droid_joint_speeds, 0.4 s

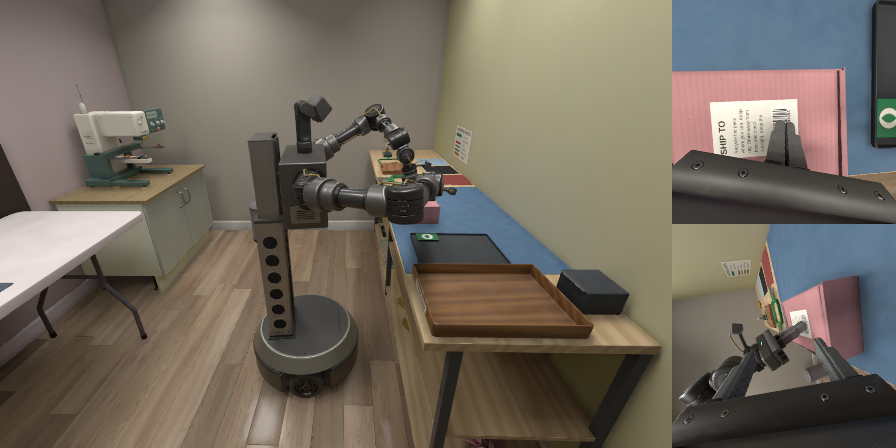R joints 103 50 -102 114 -14 14 -1, 548 -84 193, 23 91 -34, -3 -34 -94, 80. L joints 120 11 -113 103 -60 6 -17, 563 54 99, 32 -12 -94, -35 -94 1, 2. Torso joints 588. Base. Camera 100 -1305 615, 5 90 -42, 100 -6 -2

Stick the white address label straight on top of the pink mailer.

[0.00, 0.00, 0.00, 0.01, 0.00, -0.01, 0.00, 0.27, 0.13, 0.07, 0.07, 0.04, -0.07, 0.13, -0.01, 0.62, 0.000, 0.000, 0.000, 0.000]
